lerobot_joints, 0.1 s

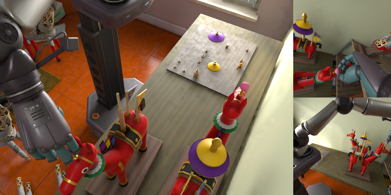R joints 55 53 -14 40 -140 -64 126, 482 -568 1218, 0 0 -100, 95 -31 0, 15, tips 15 32 125, 24 60 125, 6 62 126, -10 40 66, -21 40 60. Torso joints 812. Base. Camera 734 -622 1672, -37 45 -81, 77 63 0
{"j1.pos": 55.3, "j2.pos": 52.7, "j3.pos": -14.5, "j4.pos": 40.2, "j5.pos": -139.7, "j6.pos": -63.7, "j7.pos": 126.3, "grip.pos": 15, "thumb_x.pos": 15.0, "thumb_y.pos": 31.5, "thumb_z.pos": 124.6, "index_x.pos": 24.0, "index_y.pos": 60.5, "index_z.pos": 125.4, "middle_x.pos": 6.3, "middle_y.pos": 61.8, "middle_z.pos": 125.8, "ring_x.pos": -9.7, "ring_y.pos": 40.0, "ring_z.pos": 66.4, "little_x.pos": -20.8, "little_y.pos": 39.5, "little_z.pos": 59.6, "t1.pos": 811.7, "forward.pos": 0.0, "left.pos": 0.0, "turn_left.pos": 0.0}

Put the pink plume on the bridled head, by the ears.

{"j1.pos": 55.3, "j2.pos": 52.7, "j3.pos": -14.5, "j4.pos": 40.2, "j5.pos": -139.7, "j6.pos": -63.7, "j7.pos": 126.3, "grip.pos": 7, "thumb_x.pos": 15.5, "thumb_y.pos": 39.1, "thumb_z.pos": 122.1, "index_x.pos": 23.0, "index_y.pos": 55.9, "index_z.pos": 123.9, "middle_x.pos": 6.3, "middle_y.pos": 57.3, "middle_z.pos": 123.8, "ring_x.pos": -9.7, "ring_y.pos": 40.0, "ring_z.pos": 65.4, "little_x.pos": -20.8, "little_y.pos": 39.7, "little_z.pos": 59.5, "t1.pos": 811.7, "forward.pos": 0.0, "left.pos": -0.1, "turn_left.pos": 0.0}
